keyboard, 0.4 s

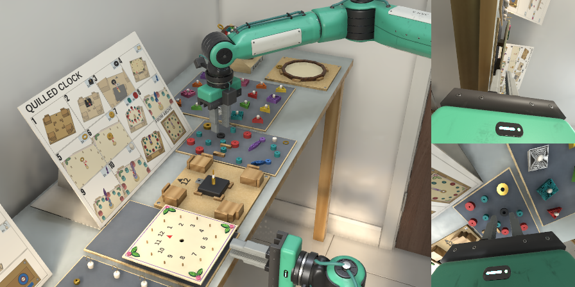R -6 726 1185, 0 100 -1, 72 1 70, 28. L 23 741 750, -91 0 42, 0 -100 0, 12. Base. Camera 768, -1 55 83, 100 3 0

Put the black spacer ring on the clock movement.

R> d2 f16 w4
